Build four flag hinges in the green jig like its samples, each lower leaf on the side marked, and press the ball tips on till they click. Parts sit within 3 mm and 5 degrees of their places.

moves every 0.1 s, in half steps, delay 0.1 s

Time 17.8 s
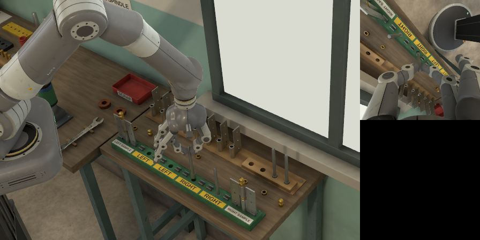C541 R467804560492600501400492494004t500485676i530595676m500512678r470595676e429657517

hold
hold
hold
R500500500
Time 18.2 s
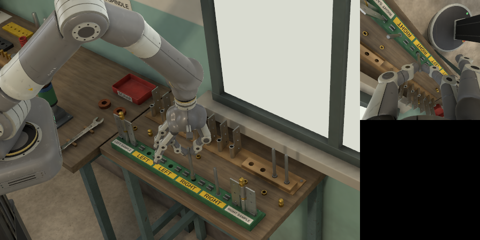C541 R467805560491600500401491494004t500485676i530595676m500512678r470595676e429658517

R501502498
R501504498
R501504498
R500506500
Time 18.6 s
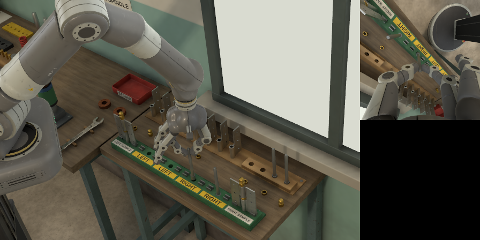C541 R467805559491600500401491494004t500485676i530595676m500512678r470595676e430658517

R500508500
R500510500
R500510500
R500510500
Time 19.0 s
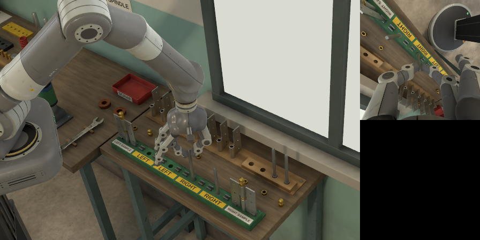C541 R467807559491600500401491494004t500485676i530595676m500512678r470595676e431659517

R500510500
R500510500
R500510500
R500510500
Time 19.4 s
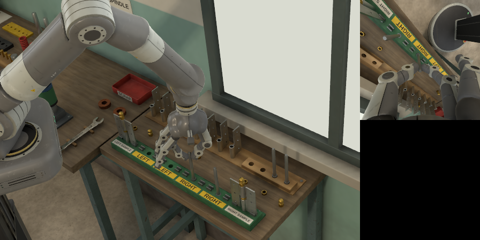C541 R467810559491600500401491494004t500485676i530595676m500512678r470595676e432661518

hold
hold
R498502499
hold
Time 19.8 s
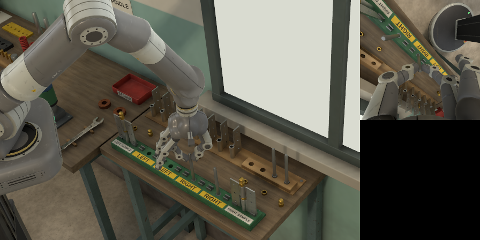C541 R467811559491600500401492494004t500485676i530595676m500512678r470595676e433662518

hold
R500500500t500510496m500485494
Rt500504498m500493497
R500498500t500499500m500501500
R500494500t500498500m500502500
R500476500t500497500m500502500
R502454501t500496500m500503500
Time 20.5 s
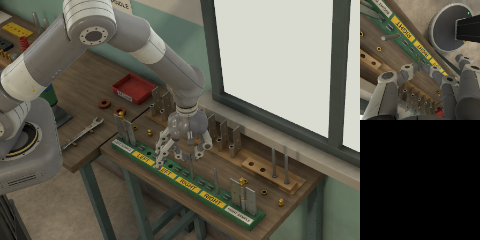C541 R467810559491600500401491494008t500484676i530595676m500515678r470595676e432661518

R515432499t500493500i500511494m500506500r500511494
R535420497500502500500t500495500i500517491r500517491
R562432498500504500500i500523486m500504500r500517490
R583452499500504500500i500516489r500515490
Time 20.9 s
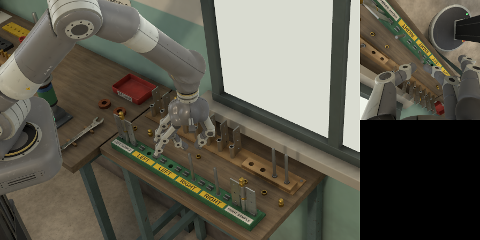C541 R471796559492600500400492495018t500478676i530604672m500519678r470604671e426655515

R596472499500504500500t500499500i500510492r500513490
R602486497500504500500i500505496
R601498497498504499500i500505496r500507495
R601506497499504497500i500505496
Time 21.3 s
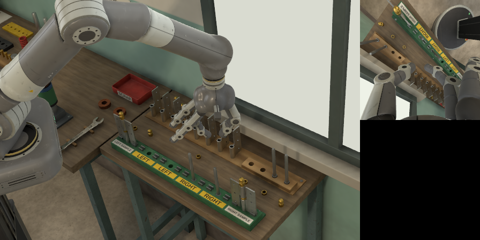C541 R491789559492600501400492498021t500477676i530619662m500521678r470621660e431660515

R601514497i500503497
R601522497499504497500
R594530498i500502498
R585536498499504496500e543580511
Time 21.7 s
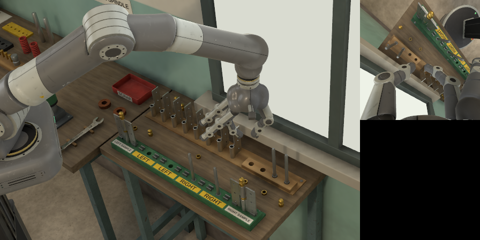C541 R514791558492600500400492501021t500477676i530623658m500521678r470625657e442674519

R564540499e535576497
R541542497e526566492
R520534498e517542493
R504522501e508518494
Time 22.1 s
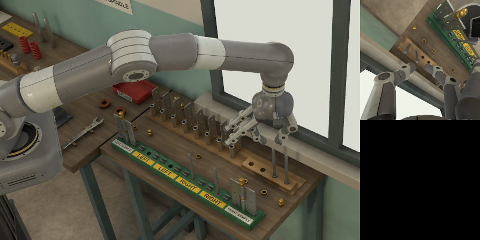C541 R528800558493600500400493503021t500476676i530624657m500521678r470624657e450692520

R500510500e501504496
hold
hold
hold
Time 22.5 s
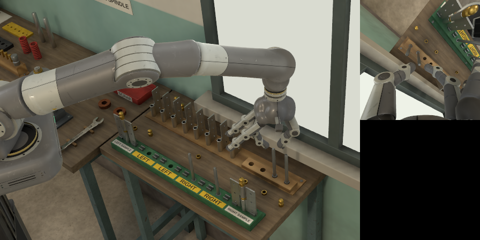C541 R529803558494600500400494503021t500476676i530625657m500521678r470624657e451694520

hold
hold
R499512502
R499526502500502500500
R499530502
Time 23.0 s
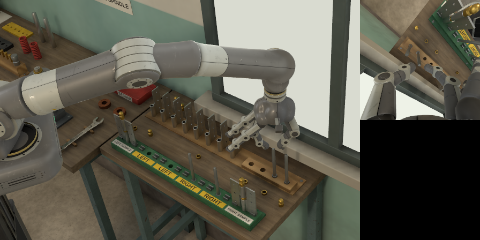C541 R529805558494600500400494503021t500476676i530625657m500521678r470624657e451695520

R499526502t500504500m500495500
R500520500t500505500m500494500
R500514500t500505500
Rt500505500m500494500
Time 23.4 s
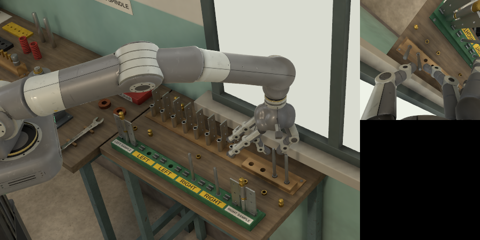C541 R529811558493600500400493504014t500480676i530625657m500517678r470624657e453698520

R500502500t500505500m500494500
Rt500505500m500494500
Rt500501499m500496498
Rt500505497i500496503m500490495r500498502
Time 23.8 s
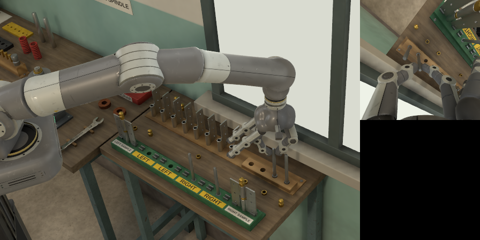C541 R529811558494600500400494503006t500484676i530625657m500513679r470624657e453699520

Rt500509496i500493506m500484492r500494505
R498498499t500511495i500493506m500483492r500492507
R498478499t500511496i500492506r500492506
R497454501i500492506r500492506
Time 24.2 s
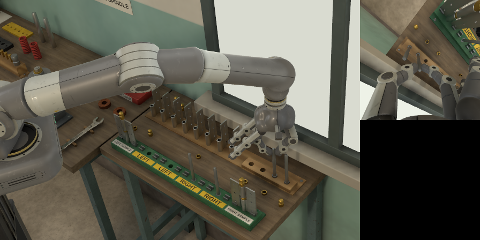C541 R529811558494600500400494503004t500484675i530618663m500512678r470618662e453699520

R482432504i500492506r500492506
R461422508i500492505r500492505
R438428515i500492505r500492505
R419444519501500503500i500492505
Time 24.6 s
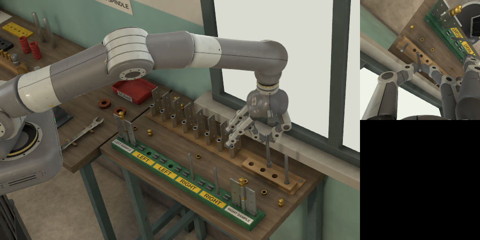C541 R523796559494600500400494504004t500484675i530608670m500512678r470608670e448687518

R409462519i500492505r500494503
R406474522
R403482524i500497501r500495503e462446487
R401488523i500499500r500495503
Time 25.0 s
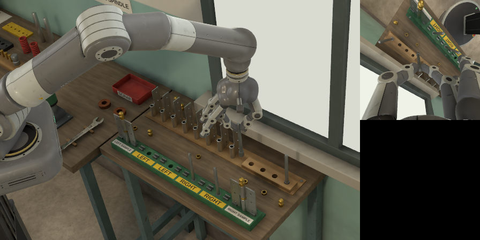C541 R502788564494600501400494504004t500484675i530600675m500512678r470601673e439670515

R402496521
R402502521i500497501r500498501
R401506523
R401510523i500496501
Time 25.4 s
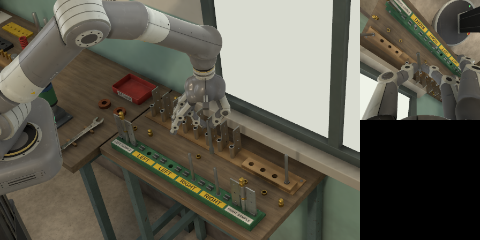C541 R480788569494600501400494504004t500484675i530597675m500512678r470598676e430659513

R402516521501498504500
R406524522
R414534521
R424542518
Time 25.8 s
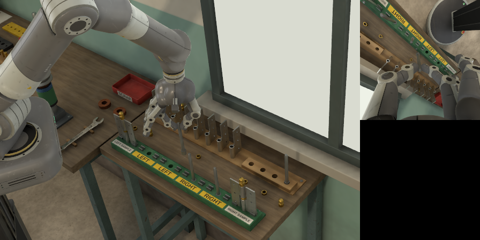C541 R459792574493600501400493503004t500484675i530594676m500512678r470598676e424653516

R447546511
R471546505
R489536502
R497522501
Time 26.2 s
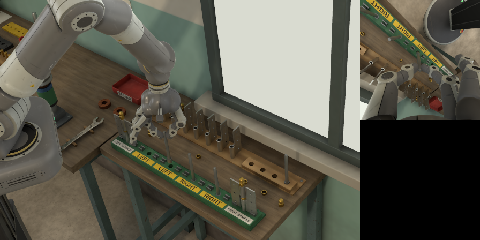C541 R448803576492600501400492503004t500484675i530594676m500512678r470598676e426654522

R500510500
hold
hold
hold
hold
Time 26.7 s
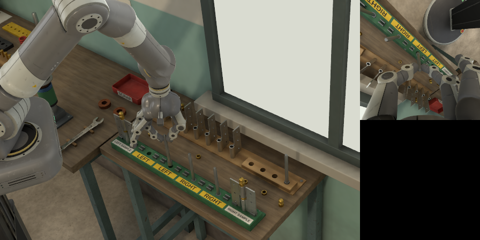C541 R448805576492600501400492503004t500484675i530594676m500512678r470598676e428656523

hold
R500502500
R500504500
R500504500
R501504498
R501508498
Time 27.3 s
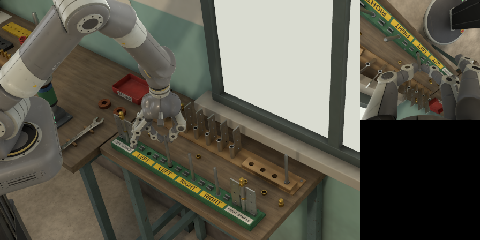C541 R448805576492600501400492503004t500484675i530594676m500512678r470598676e429657523

R500510500
R500510500
R500510500
R500510500
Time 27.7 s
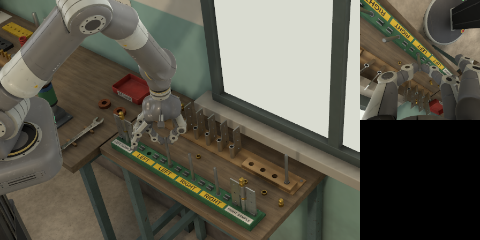C541 R448808576492600501400492503004t500484675i530594676m500512678r470598676e430658524

R500510500
R500510500
R500510500
R500506500
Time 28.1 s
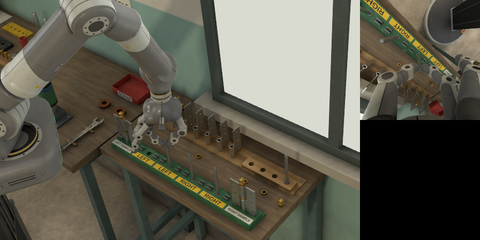C541 R448810576492600501400492503004t500484675i530594676m500512678r470598676e431660525

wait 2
Rt500507498m500489496
R500498500t500502499m500497499
Rt500499500m500501500
R500494500t500498500m500502500
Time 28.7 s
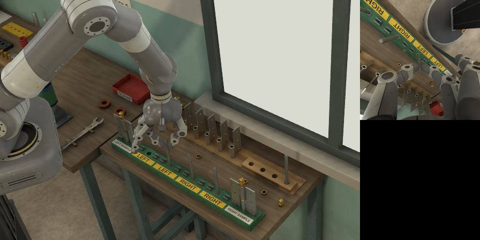C541 R448811576492600501400492503006t500484676i530594676m500513678r470598676e432660525

R500476500t500496500m500503500
R503456499t500494500i500504498m500506500r500503498
R515436493t500494500i500515493m500507500r500515491
R536424489500502500500t500496500i500522488r500516490
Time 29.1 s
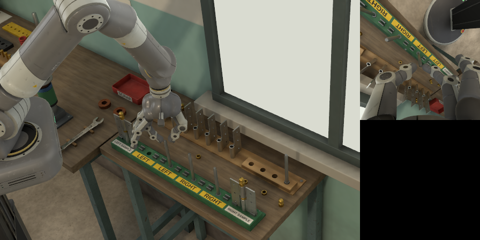C541 R449804576492600501400492503015t500479676i530596675m500517678r470599675e429657523

R559432482500504500500i500519488r500516489
R577448478500506500500i500515489r500514490
R589464474499506502500i500510492r500511492
R596474474500506500500
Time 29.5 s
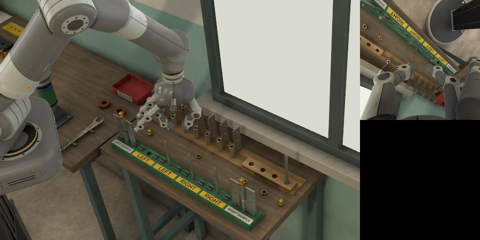C541 R463790572492600501400492506022t500476676i530620661m500521678r470620661e423652516

R596482472498506499500i500503497r500502498
R595488471498506499500r500502498
R595494471501506498500
R596498472501506498500
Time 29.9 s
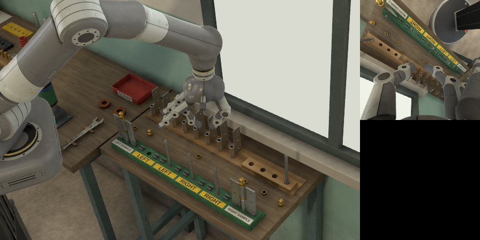C541 R484786566492600501401492510022t500476676i530624657m500521678r470622660e429658513

R596502472499506497500
R596506474499504497500
R594510473499504497500r500503497
R595514471499506497500
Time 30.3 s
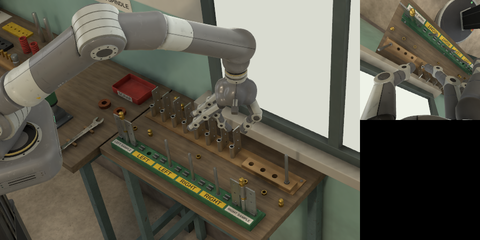C541 R506787559492600501401492514022t500476676i530624657m500521678r470623659e437668513

R594520473499506497500
R594524473499506497500
R586532477
R576540477501504498500
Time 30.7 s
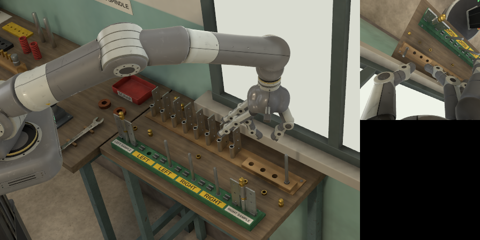C541 R527791553492600501402492519022t500476676i530624657m500521678r470622659e446683516

R552546484
R530546491
R513534498
R504520499
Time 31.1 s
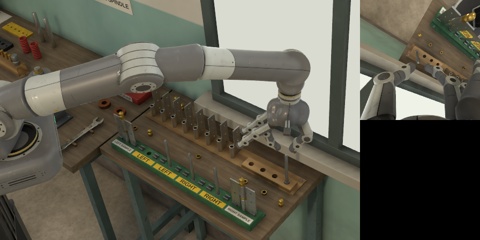C541 R537801550492600502402492520022t500476676i530624657m500521678r470622659e453699521

R500510500
hold
hold
R500498500
hold
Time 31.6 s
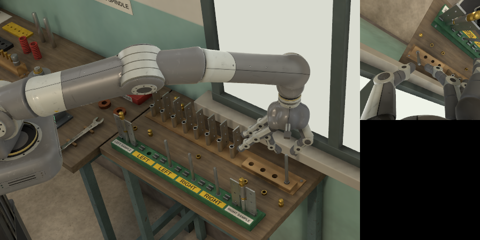C541 R537803550493600501402493520022t500476676i530624657m500521678r470622659e453701521

hold
hold
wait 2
R500514500
R500526500
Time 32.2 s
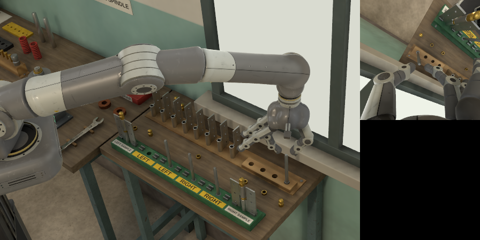C541 R537803550493600501402493520022t500476676i530624657m500521678r470622659e453701521

R499532502499502497500e503516491
R500528500t500504500m500495500r500503498e503514491
R498520499t500505500m500494500e503510499
R500510500m500494500
